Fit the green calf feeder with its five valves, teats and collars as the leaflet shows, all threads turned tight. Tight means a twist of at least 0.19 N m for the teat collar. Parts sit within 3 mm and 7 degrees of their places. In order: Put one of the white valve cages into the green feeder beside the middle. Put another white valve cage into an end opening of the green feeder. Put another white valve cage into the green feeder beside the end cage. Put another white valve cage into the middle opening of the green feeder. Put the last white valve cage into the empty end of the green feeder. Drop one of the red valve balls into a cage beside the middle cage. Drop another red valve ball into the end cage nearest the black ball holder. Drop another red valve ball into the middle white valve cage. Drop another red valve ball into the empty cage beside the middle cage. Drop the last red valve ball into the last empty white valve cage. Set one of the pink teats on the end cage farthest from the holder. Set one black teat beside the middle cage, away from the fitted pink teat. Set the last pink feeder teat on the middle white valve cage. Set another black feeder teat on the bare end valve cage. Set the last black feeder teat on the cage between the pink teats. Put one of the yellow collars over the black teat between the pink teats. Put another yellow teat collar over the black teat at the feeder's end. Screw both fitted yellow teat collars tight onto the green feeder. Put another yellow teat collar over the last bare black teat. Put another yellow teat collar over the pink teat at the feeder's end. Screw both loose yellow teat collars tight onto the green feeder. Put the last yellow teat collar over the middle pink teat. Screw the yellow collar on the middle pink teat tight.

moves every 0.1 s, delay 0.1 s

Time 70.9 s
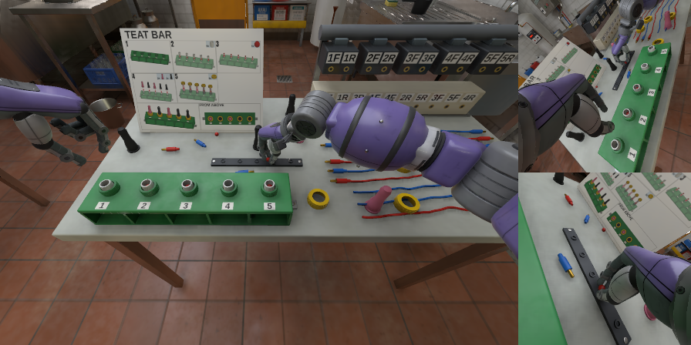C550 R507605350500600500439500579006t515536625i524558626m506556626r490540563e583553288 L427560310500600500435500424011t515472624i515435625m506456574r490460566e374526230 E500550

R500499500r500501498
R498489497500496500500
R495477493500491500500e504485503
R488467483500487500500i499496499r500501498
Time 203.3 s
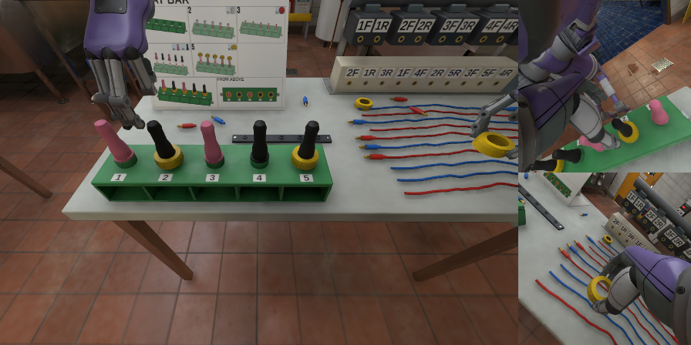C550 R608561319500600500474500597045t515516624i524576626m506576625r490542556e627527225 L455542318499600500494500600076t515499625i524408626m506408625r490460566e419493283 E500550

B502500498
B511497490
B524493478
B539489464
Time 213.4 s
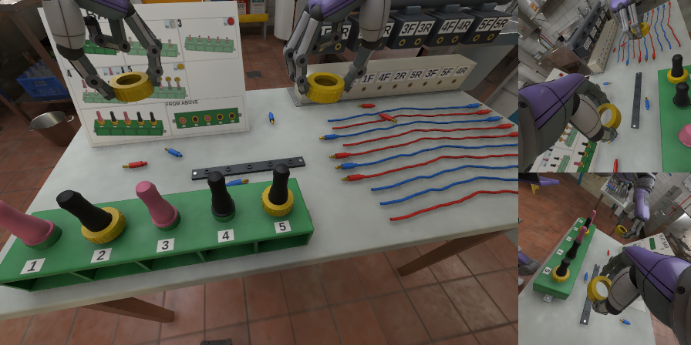C550 R522533317500600500400500500045t515517624i524576626m506576625r490543556e601509276 L455533317500600500429500429045t515483624i524424625m506423626r490457556e384511256 E500550

B455531541
B461527535
B469522529
B478516521
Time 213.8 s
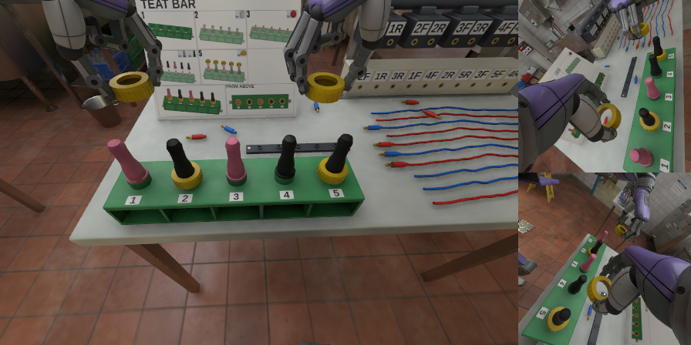C550 R522533317500600500400500500045t515517624i524576626m506576625r490543556e601509277 L455533317500600500429500429045t515483624i524424625m506423626r490457556e385511256 E500550

B488508511
hold
hold
hold
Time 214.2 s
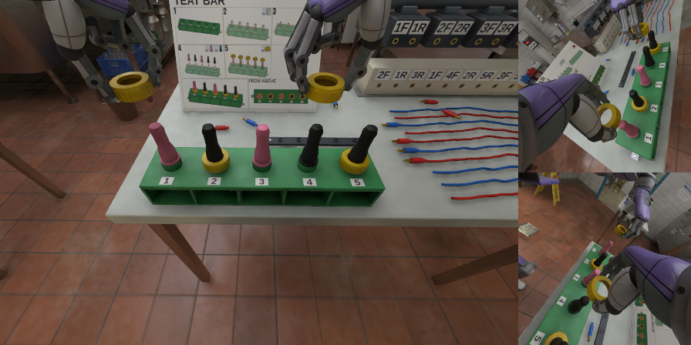C550 R522533317500600500400500500045t515517624i524576626m506576625r490543556e601509277 L455533317500600500429500429045t515483624i524424625m506423626r490457556e384511256 E500550

hold
hold
hold
hold
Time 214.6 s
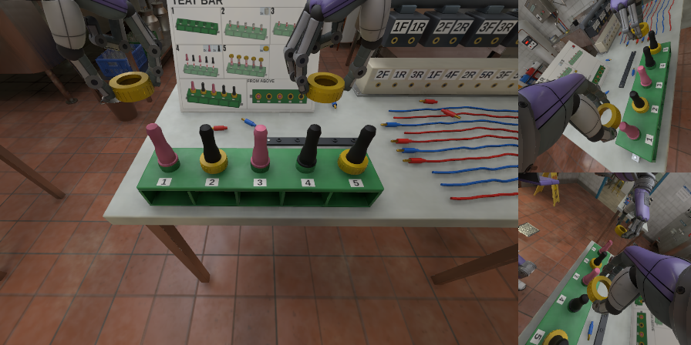C550 R522533317500600500400500500045t515517624i524576626m506576625r490543556e601509276 L455533317500600500429500429045t515483624i524424625m506423626r490457556e384511256 E500550

R501511498500493500500 L500511498500493500500
R501523495500486500500 L500523495500486500500
R501534496500481500500 L500534496500481500500
R500537499500479500500 L500537499500479500500
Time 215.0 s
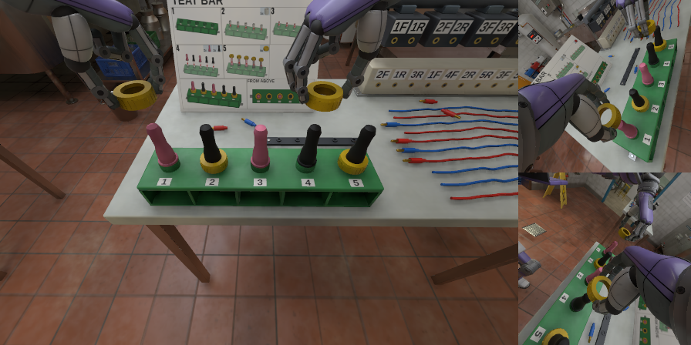C550 R523537316500600500400500491045t515517624i524576626m506576625r490543556e601511277 L455537316500600500436500423045t515483624i524424625m506423626r490457556e383512254 E500550

R500541500500477499500e491519511 L500541500500477500500
R500540500500477499500e489517512 L500540500501477500500
R500537500500479500500e489515511 L500537499501479500500t502485498i499507499m499508498
R499533500500481500500 L501532499500481500500
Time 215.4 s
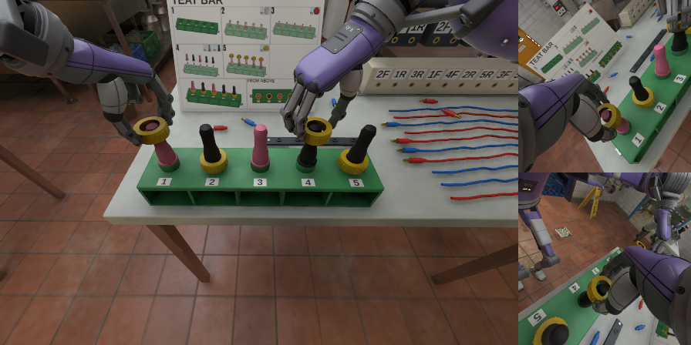C550 R523553315500600500408500461045t515517624i524576626m506576625r490543556e598519281 L455553315500600500463500407045t515483624i524424625m506423626r490457556e382516254 E500550

R500527500500484500500 L501527500500484500500
R500521500500484500500 L500522500500484500500
R500512500500473500500 L500512500500472500500e513496521
R499505500500459499500 L500505500500456500500t499486497m501508497e524488535
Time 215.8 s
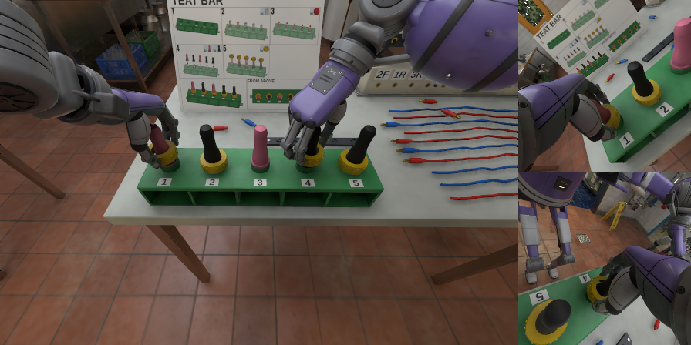C550 R523565315500600500421500439045t515517624i524576626m506576625r490543556e593525285 L455565315500600500487500401044t516483624i524425625m505423626r490457556e384519257 E500550

R499500500500451499500 L500500500501447500500e534484543
R499499500500448500500e462490518 L500499500501445500500
R500499500500448500500e464475514 L501500500500446500500e542475537
R500499500501451500500e468465509 L501500500500445500500e545463529
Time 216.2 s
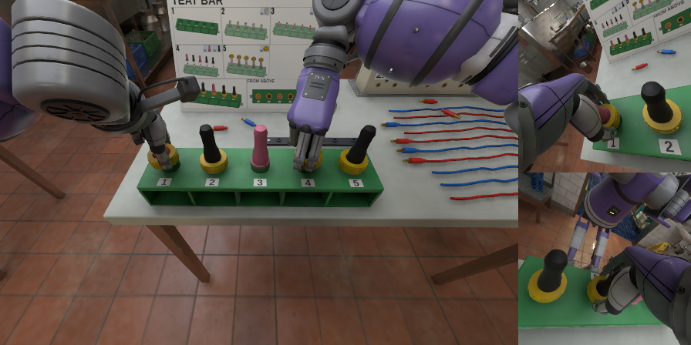C550 R523566315500600500473500404045t515517624i524576626m506576625r490543556e579524293 L455566315500600500552500414044t516483624i524425625m506423625r490457556e395513273 E500550

R500501500501469499500e479472503 L499499500500445501500e545460521
R500504499500488499500 L500499499500449501500e539473516
R500504500e498493499 L500501500500467501500e524485509
R500503500e499494499 L500504500e511492503
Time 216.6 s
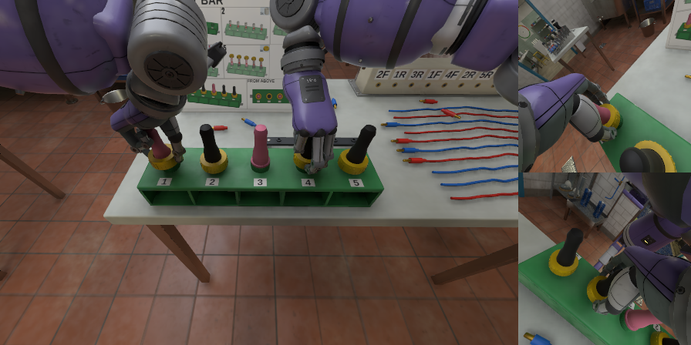C550 R523567315500600500519500402045t515517624i524576626m506576625r490543556e570515295 L455566315500600500597500474044t516483624i524425625m507423625r490457556e413500283 E500550

R500501500e500495499 L500505499e503496500
L500504499
hold
L500502499
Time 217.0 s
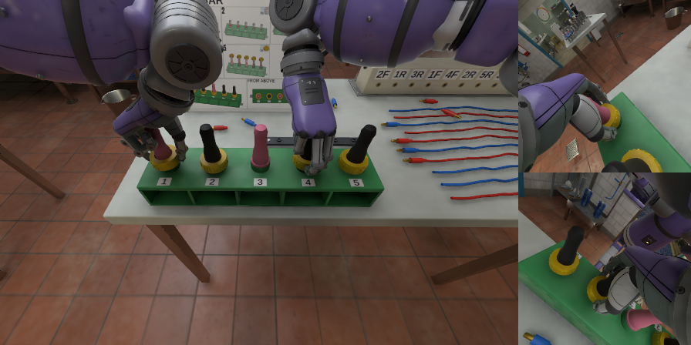C550 R523567315500600500519500402045t515517624i524576626m506576625r490543556e570513295 L455567315499600500599501485044t516483624i525425625m507423625r490457556e416498283 E500550

hold
hold
R500500500500523500500t502518497i498489498m500492498 L500502499500523499500t498484497i498507499m500510498
R500500500501546500500t502523495i498487497m500489497e529501490 L500501499499546499500t499479496i498510498m499512497e472499482
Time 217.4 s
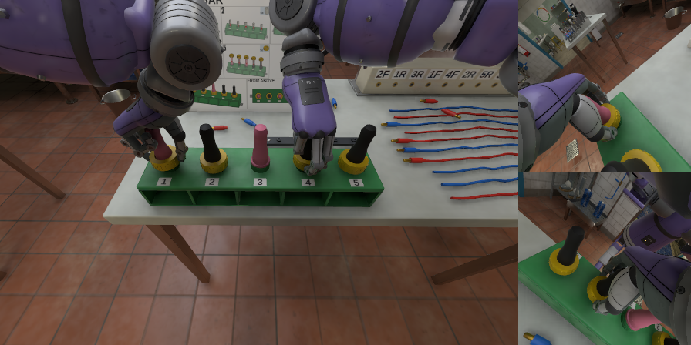C550 R523567315500600500519500402045t515517624i524576626m506576625r490543556e570513295 L455567315499600500599501485044t516483624i525425625m507423625r490457556e416498283 E500550

R501500500501557501500i498486497 L500500498499558500500t499478495
R501500500500559501500t503524495e544497479 L500500499500560500500e452520470
R500500501500559501500 L500501499500559500500e447534465
R500500501500559500500t505524495 L499501499500559500500m500513497
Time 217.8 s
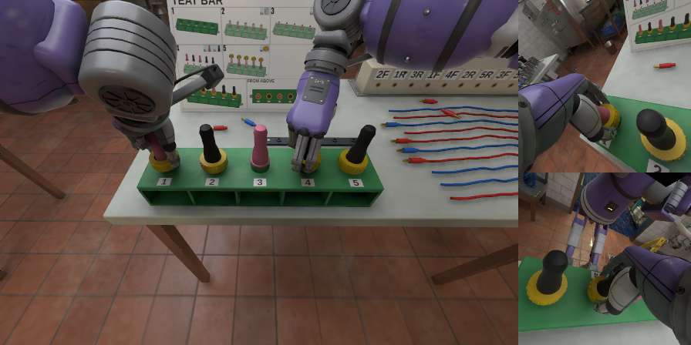C550 R523568315500600501450501413044t513517624i524576625m506576625r490543556e584513289 L455568315500600500565500424043t516482624i524425625m506423625r490457556e402501275 E500550

R501500501500560501500e542492467 L499500499500560500500
R501500501500559501500 L499501499500560500500
R501500501500555501500e529483467 L499501500500556499500
R501500501500552501500 L499501500500553499500
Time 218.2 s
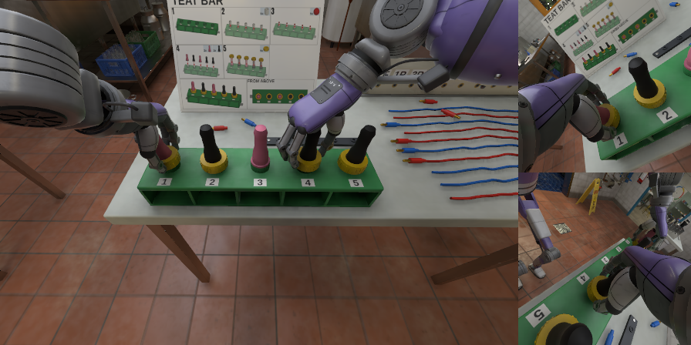C550 R523568316501600500403501477044t514517624i524576625m506576625r490543556e600510277 L455568315499600499490499400043t515482624i524425625m506423625r490457556e385512258 E500550

R501500500501547500500 L498501500501548500500
R501500500501542500500 L498501501501542500500
R501500500500539501500e500481489 L498501501500539499500t497479495i499511498
R501500499500538501500e501495495 L499501501500538500500
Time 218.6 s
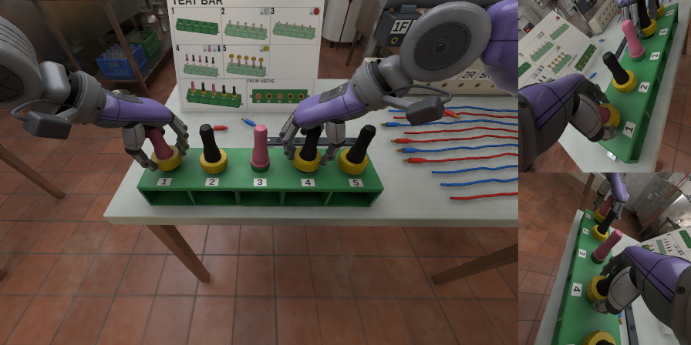C550 R523568316501600500409501542044t515518624i524577625m506576625r490543556e605500268 L456568315500600500431499428043t517482624i524425625m506423625r490457556e381517251 E500550

R500501499500538500500e501507503 L499501501500539500500
R500500500500539500500e498514510 L499501501500540500500
R500500500500543500500e493517518 L499501502500543500500
R500500500501550500500 L500501502501550500500
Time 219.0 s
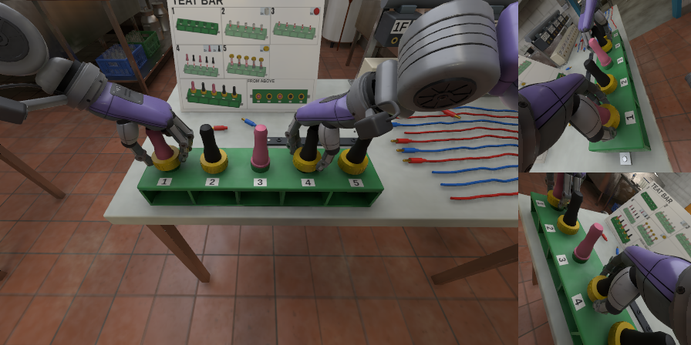C550 R523568315501600499443501582044t515518624i524577625m506576625r490543556e605501269 L455568315500600499403500474043t515482624i524426625m506423625r490457556e383518257 E500550

R500500500501555500500 L500501502501556500500
R500500500500559500500 L500501502500560500500e533502542
R500500500500559500500t502523495 L501501502500559500500
R500500500500559499500e446492529 L502501502500559500500e539498537
